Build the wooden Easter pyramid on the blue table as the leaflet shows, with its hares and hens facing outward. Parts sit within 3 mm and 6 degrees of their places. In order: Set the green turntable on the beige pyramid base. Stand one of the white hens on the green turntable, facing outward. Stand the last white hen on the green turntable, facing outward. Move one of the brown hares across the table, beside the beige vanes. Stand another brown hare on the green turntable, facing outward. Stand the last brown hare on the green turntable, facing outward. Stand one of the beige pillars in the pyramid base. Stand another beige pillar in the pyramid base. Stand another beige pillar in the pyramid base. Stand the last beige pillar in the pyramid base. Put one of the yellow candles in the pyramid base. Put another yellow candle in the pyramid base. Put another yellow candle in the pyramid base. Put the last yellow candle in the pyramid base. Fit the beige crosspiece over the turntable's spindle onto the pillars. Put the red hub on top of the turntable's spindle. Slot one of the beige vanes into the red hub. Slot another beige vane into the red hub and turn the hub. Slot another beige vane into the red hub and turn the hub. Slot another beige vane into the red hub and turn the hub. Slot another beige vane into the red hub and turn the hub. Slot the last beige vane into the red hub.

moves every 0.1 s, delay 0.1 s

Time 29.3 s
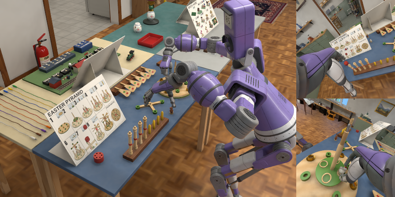C536 R534771693516598487452497412023t516520625i516573626m506544566r490542559e606722709 L515707532500600500596500471096t515512623i521394624m504394625r487393622e586687473

R487471488498520498500m500500505r500499505
R483473477498524498500m500500504e509488505
R479480463498527498500m500500502e507490504
R478488453498529498500r500500501e507493503
R479497446497529499500e501497501
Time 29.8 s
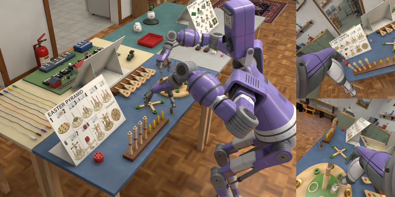C536 R527758685514597480425497434031t515515625i515579626m506544574r490540565e610717711 L515707532500600500596500471096t515512623i521394624m504394625r487393622e586686473

R481503442497529499500
R482510440497529500500
R483515441497529500500
R484519444496529500500
R485520446496530500500
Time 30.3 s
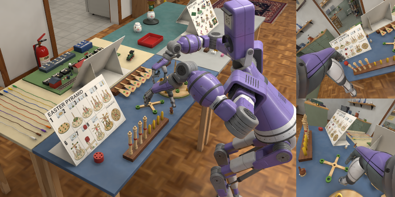C536 R517760656503596472402497479031t515515625i515579626m506544574r490540566e605717710 L515707532500600500596500471096t515512623i521394624m504394625r487393622e586686473

R486518454497529500500
R487516461497529501500
R491511472498526502500e473515479
R494507482498521501500
R497503491499512501500
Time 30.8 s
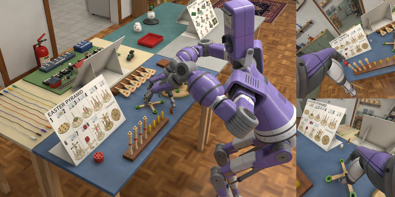C536 R510768634488594468404497528031t515515625i515579626m506544574r490540566e590725700 L515707531500600500596500471096t515512623i521394624m504394625r487393622e586686473

hold
hold
hold
hold
hold
B501502498
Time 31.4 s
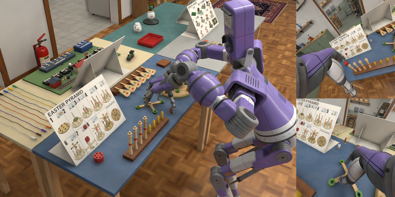C536 R509769632483594469408496538031t515515625i515579626m506544574r490540566e587726697 L515707532500600500596500471096t515512623i521394624m504394625r487393622e586687473

B503506494
B505510489
B507515485
B510519481
B512523477
